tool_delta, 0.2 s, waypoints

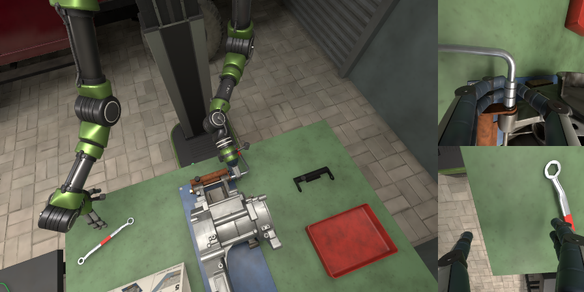R -522 848 151, 0 100 0, 33 0 -94, 126, tips 0 -75 146, 12 74 147, -12 74 147. L 33 814 267, 27 87 -41, 28 -48 -83, 14, tips 0 15 143, 12 -16 145, -12 -16 145. Base. Camera 1682, -4 90 44, 100 5 0

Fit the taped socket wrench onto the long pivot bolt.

R500500500500500500500 L496500499500500500486t500479490i500520491m500518493 B500500500
